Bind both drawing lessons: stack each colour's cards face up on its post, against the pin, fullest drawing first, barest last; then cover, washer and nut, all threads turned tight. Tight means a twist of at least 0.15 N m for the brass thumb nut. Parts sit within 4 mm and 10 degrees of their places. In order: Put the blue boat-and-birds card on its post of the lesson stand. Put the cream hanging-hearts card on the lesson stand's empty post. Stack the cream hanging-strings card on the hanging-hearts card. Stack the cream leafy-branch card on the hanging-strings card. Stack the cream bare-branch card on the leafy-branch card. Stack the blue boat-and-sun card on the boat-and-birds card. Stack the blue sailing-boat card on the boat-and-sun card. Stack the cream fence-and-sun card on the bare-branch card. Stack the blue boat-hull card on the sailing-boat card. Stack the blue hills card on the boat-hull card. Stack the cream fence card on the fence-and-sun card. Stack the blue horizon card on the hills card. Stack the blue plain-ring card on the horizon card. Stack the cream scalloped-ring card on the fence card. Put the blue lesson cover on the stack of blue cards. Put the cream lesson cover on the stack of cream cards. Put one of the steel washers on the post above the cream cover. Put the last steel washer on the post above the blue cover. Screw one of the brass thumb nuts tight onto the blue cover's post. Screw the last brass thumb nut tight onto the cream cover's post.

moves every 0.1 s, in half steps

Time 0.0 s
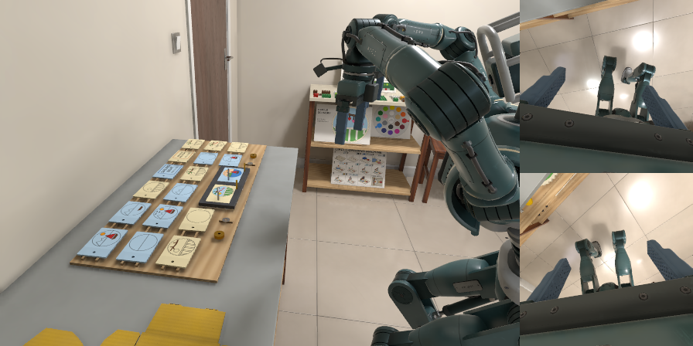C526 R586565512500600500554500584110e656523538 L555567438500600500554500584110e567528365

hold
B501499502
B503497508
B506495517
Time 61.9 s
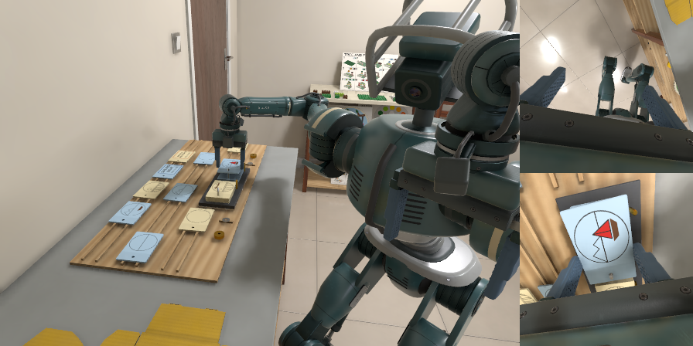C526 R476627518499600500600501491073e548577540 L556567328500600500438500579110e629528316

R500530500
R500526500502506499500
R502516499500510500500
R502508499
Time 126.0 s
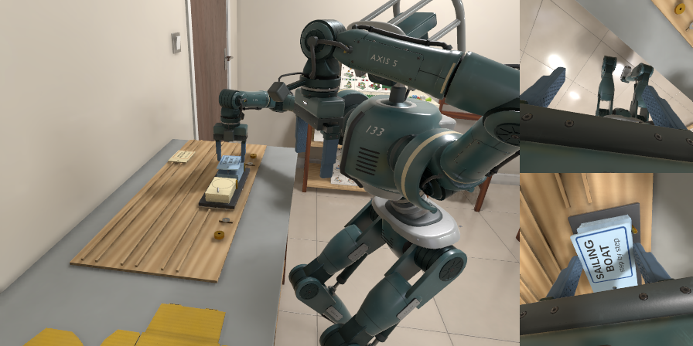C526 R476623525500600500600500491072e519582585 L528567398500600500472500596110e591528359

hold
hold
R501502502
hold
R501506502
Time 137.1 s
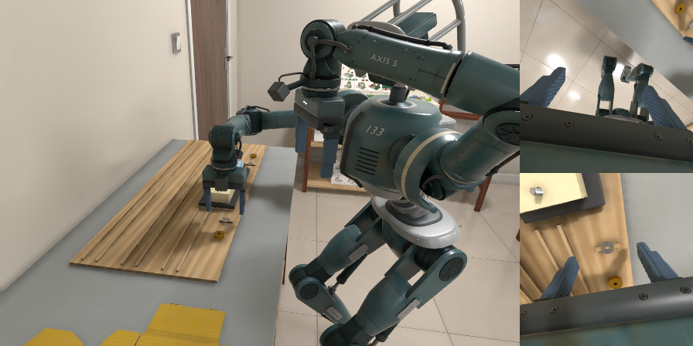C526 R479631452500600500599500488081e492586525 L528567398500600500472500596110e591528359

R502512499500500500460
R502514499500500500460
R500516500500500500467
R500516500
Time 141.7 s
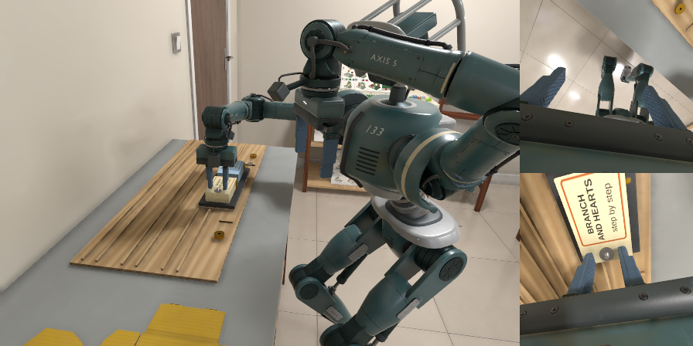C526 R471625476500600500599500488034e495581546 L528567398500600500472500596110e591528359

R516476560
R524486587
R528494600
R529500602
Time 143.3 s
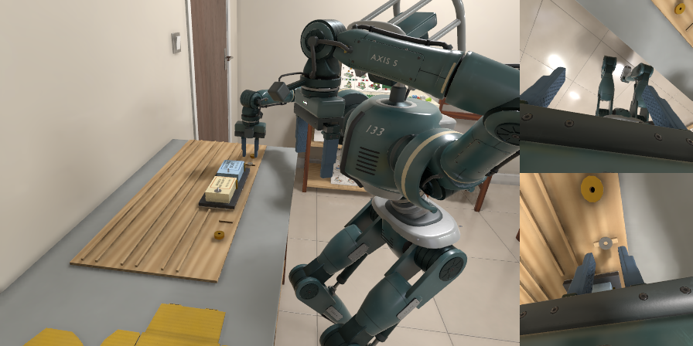C526 R492630551500600500599500488034e548577600 L528567398500600500472500596110e591528359

R500512506500500500500
hold
hold
R499500498
R500508500500500500496
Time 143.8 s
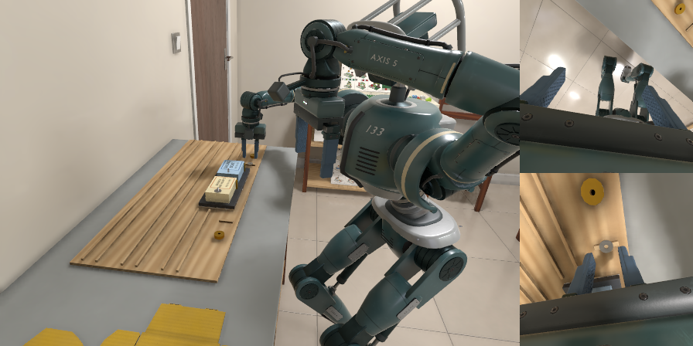C526 R492631551499600500599501488034e549577600 L528567398500600500472500596110e591528359

R501524502
R501534504
R501532502
R500522500
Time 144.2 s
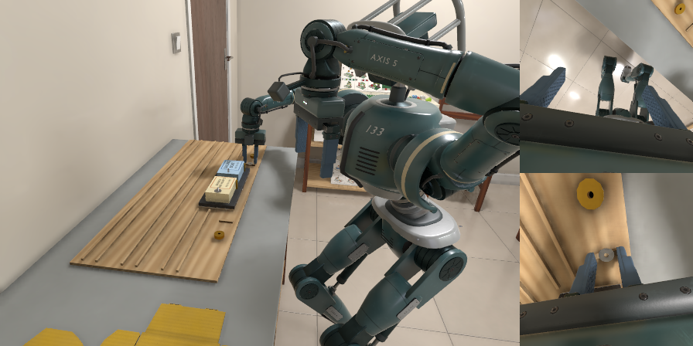C526 R492637552500600500599500488030e549577601 L528567398500600500472500596110e591528359

R500510500
R500504500
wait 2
R500504500500500500470
hold
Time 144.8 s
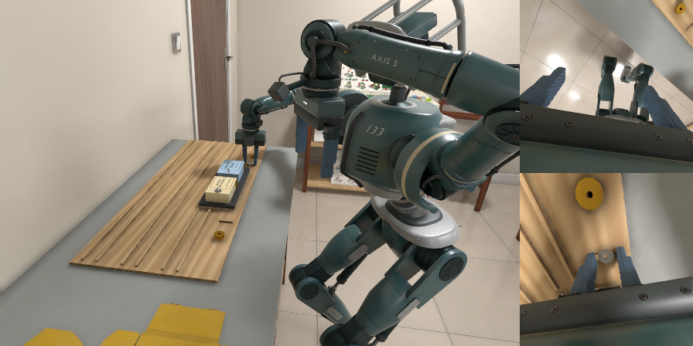C526 R492637552500600500599500488024e549577600 L528567398500600500472500596110e591528359

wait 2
R498504501
hold
R498492501
R498472501
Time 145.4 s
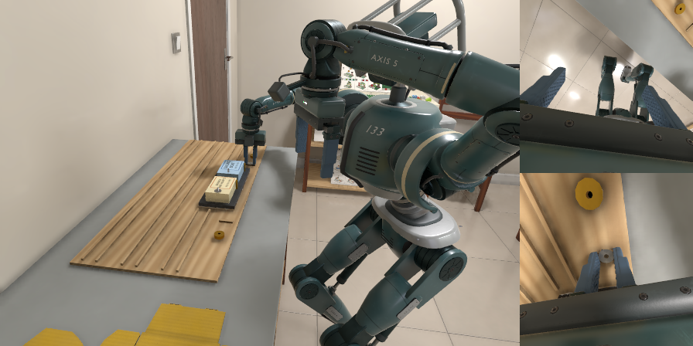C526 R492637552500600500599500488021e549577600 L528567398500600500472500596110e591528359

R494450485
R484436457
R473440431
R464458413
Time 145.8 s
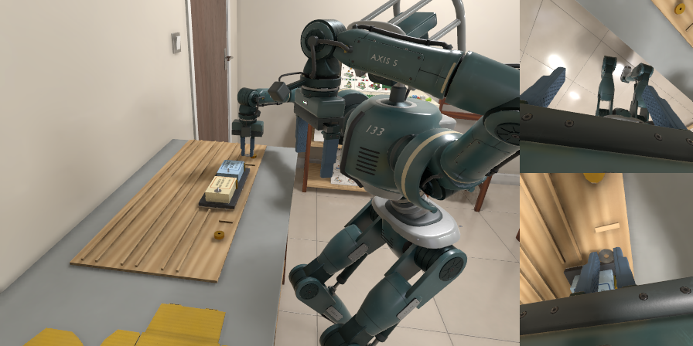C526 R489625543500600500599500488021e540579597 L528567398500600500472500596110e591528359

R462474401e397506446 Le498500501
R460486396e400500437
R461494399
R463500405
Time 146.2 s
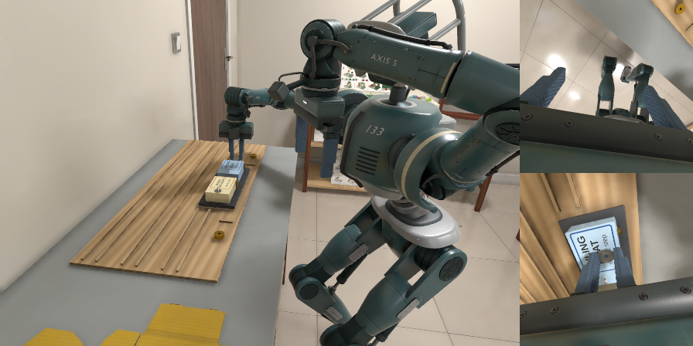C526 R480621522500600500599500488021e519580584 L528567398500600500472500596110e591528359

R469504422
R479510448
R490510474
R497506491
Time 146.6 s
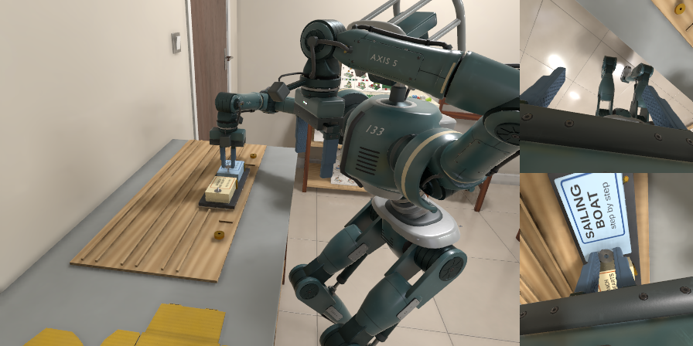C526 R475622510500600500599500488021e509581575 L528567398500600500472500596110e591528359

hold
hold
hold
R501502502
R501502504
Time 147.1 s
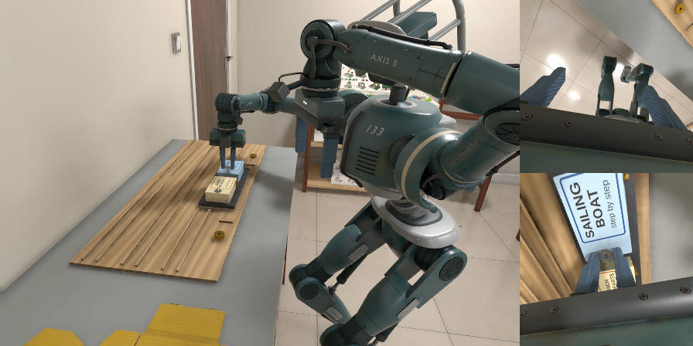C526 R475623509500600500599500488021e509581575 L528567398500600500472500596110e591528359

R501506504
R501512502
R500518500
R500520500
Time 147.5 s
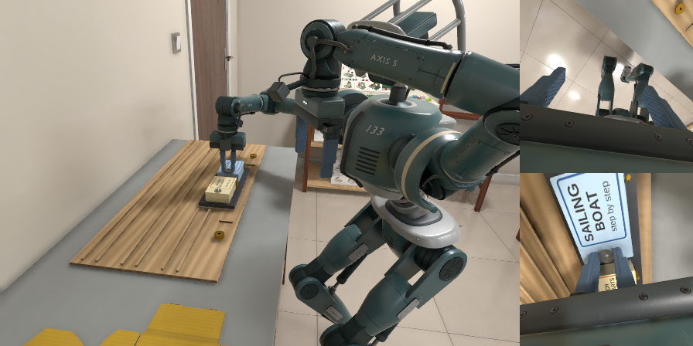C526 R475626510500600500599500488021e510582575 L528567398500600500472500596110e591528359

R500512500
hold
hold
R500502500500500500513
hold
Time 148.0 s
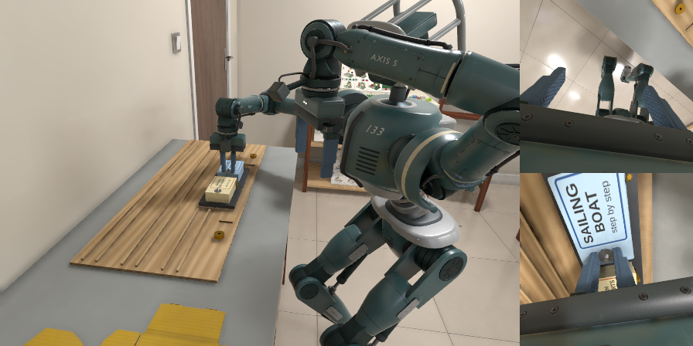C526 R475627510500600500599500488021e510582575 L528567398500600500472500596110e591528359

hold
hold
R503492501
R501474504500498500500
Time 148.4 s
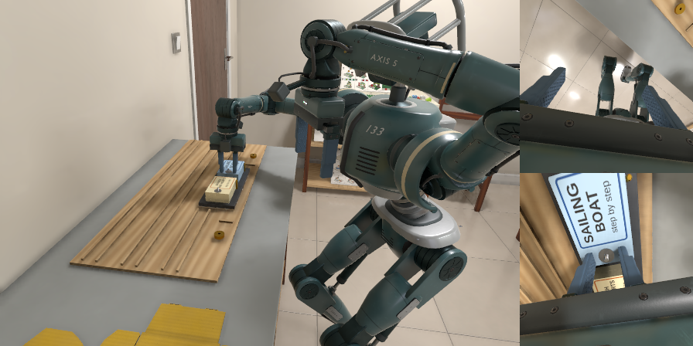C526 R475626510500600500599500488034e510582575 L528567398500600500472500596110e591528359

R507466525500484500500
R518474560500464500500
R527486586500446500500
R531496595500434500500
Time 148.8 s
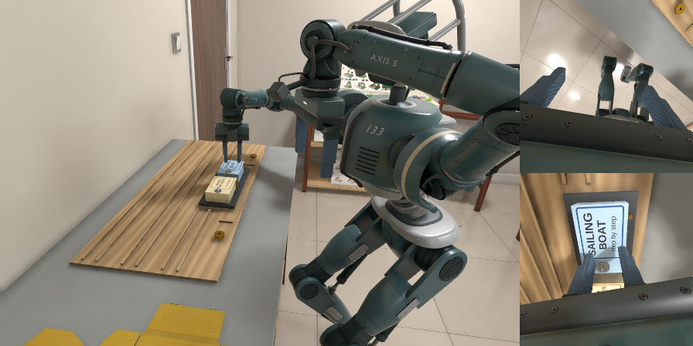C526 R479621521500600500599500512034e518580584 L528567398500600500472500596110e591528359

R531500595500428500500
R529502591500426500500
R526504588500426500500
R526506588502426499500
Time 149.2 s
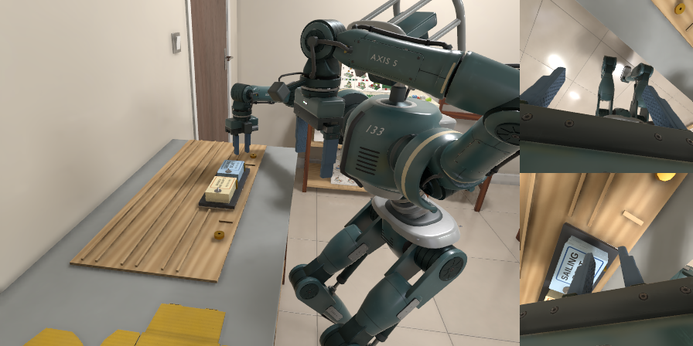C526 R485621541500600499579501562034e536579596 L528567398500600500472500596110e591528359

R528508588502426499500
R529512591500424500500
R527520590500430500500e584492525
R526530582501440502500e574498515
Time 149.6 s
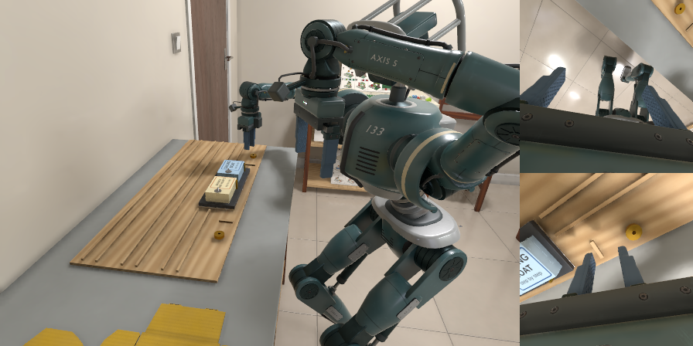C526 R492624561500600500536500593034e554576602 L528567398500600500472500596110e591528359

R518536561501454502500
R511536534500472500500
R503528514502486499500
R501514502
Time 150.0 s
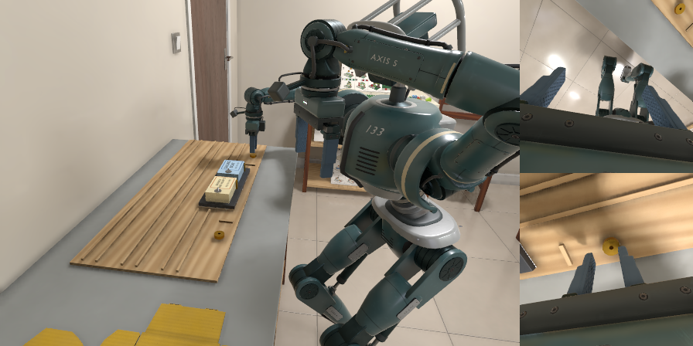C526 R494631570500600500512500599034e562576603 L528567398500600500472500596110e591528359

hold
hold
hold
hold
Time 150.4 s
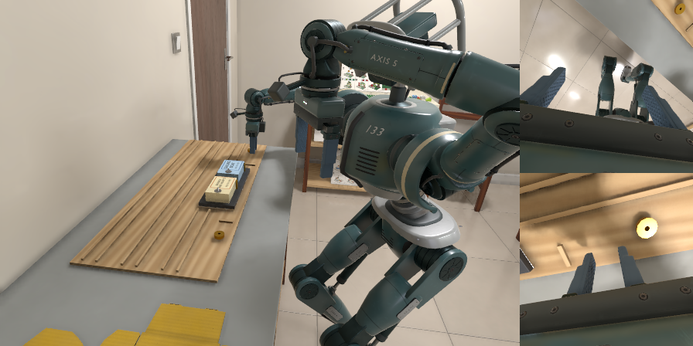C526 R495631569500600500512500599034e562576603 L528567398500600500472500596110e591528359

hold
hold
R497500514500504500506
R492500531500510500500
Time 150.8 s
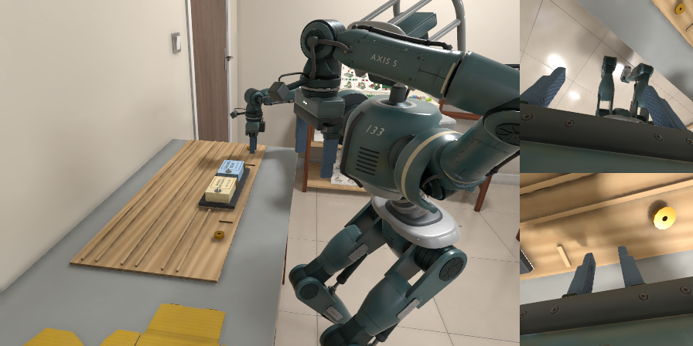C526 R494631570500600500513500599034e562576603 L528567398500600500472500596110e591528359

R488498554500516500500
R484498568500520500500
R485498569498520501500
R486500565500518500500
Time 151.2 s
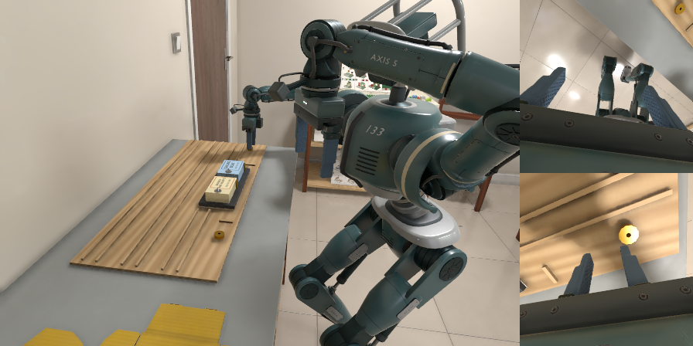C526 R492631583500600500526500596040e564575603 L528567398500600500472500596110e591528359

R489500551500514500500
R493500534500510500500
R496498518
hold
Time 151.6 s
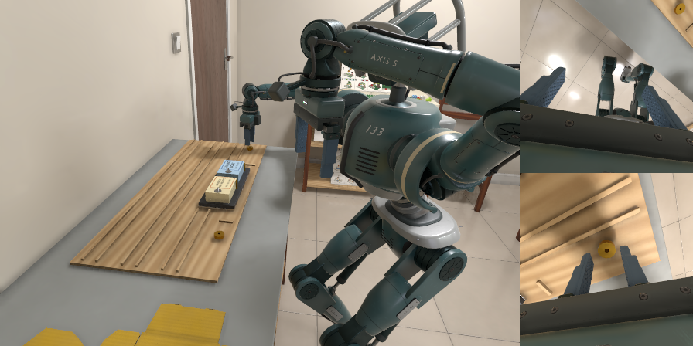C526 R490631592500600499534501594040e564575603 L528567398500600500472500596110e591528359

hold
hold
R501518497500502500500e503508501
R501536497
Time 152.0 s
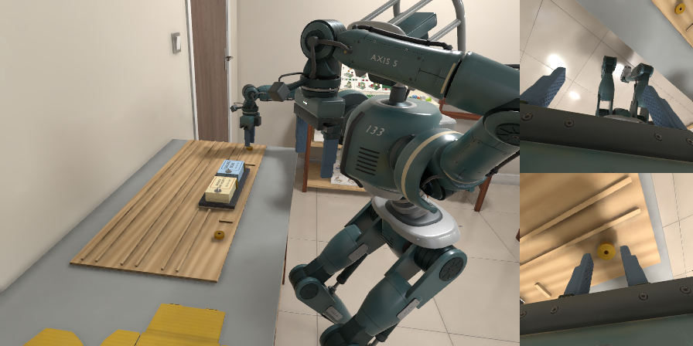C526 R490633591500600499534501594040e564575603 L528567398500600500472500596110e591528359

R501538497
R502530499
R500516500
hold
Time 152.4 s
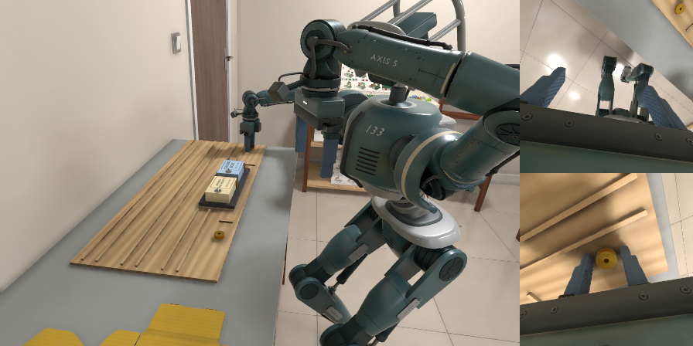C526 R490639591500600499534500594040e564575603 L528567398500600500472500596110e591528359

hold
hold
R500500500500500500460
hold
hold
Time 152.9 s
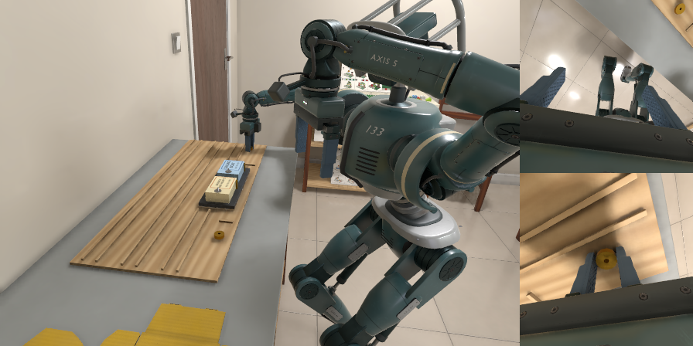C526 R490639591500600500534500594028e564575603 L528567398500600500472500596110e591528359

hold
hold
hold
R500488500
R500470500500498500500
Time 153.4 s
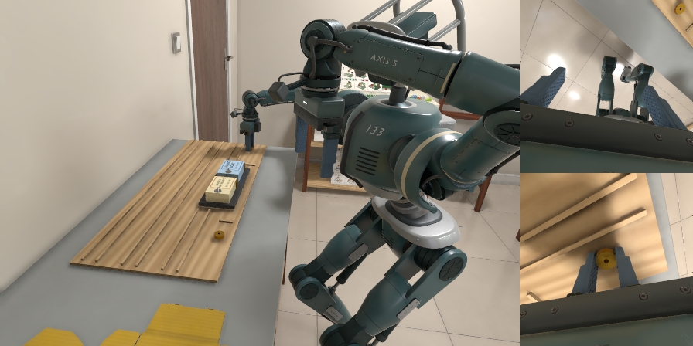C526 R490638591500600500534500594026e564575603 L528567398500600500472500596110e591528359

R498448490500492500500
R495428470500484500500
R490426444502474499500
R486438422502468499500
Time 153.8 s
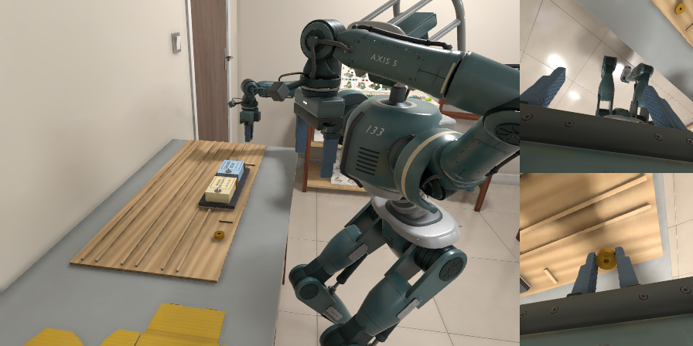C526 R489624585500600500523500597026e561575603 L528567398500600500472500596110e591528359

R484454410500466500500
R484468404500464500500
R484478404500464500500
R484484406500464500500
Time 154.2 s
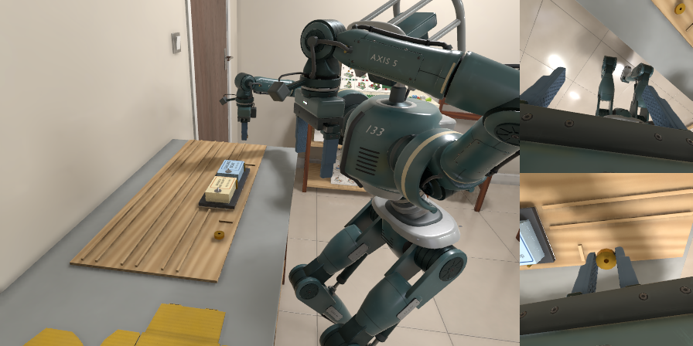C526 R485617565500600501497499600026e549577601 L528567398500600500472500596110e591528359

R484488406498464501500
R484492406500464500500
R482494404500464500500
R482496404500462500500e425502459 Le500500500
